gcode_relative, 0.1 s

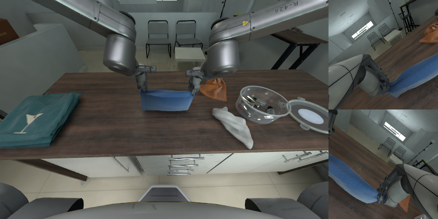R 557 -135 1041, 7 3 -100, 100 4 7, 0, tips 16 36 133, 24 50 134, 5 51 135, -11 51 132. L 561 96 1054, 8 -3 -100, -100 2 -8, 0, tips 16 -35 134, 24 -51 134, 8 -52 136, -11 -51 132. Base. Head 0 49. Camera 134 0 1379, 66 0 -75, 0 -100 0

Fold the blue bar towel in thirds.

T1 G91 G1 X7.9 Y0.5 Z13.7
T2 G91 G1 X5.3 Y0.5 Z10.5 A0.1 B0.2 C0.5 S0.4
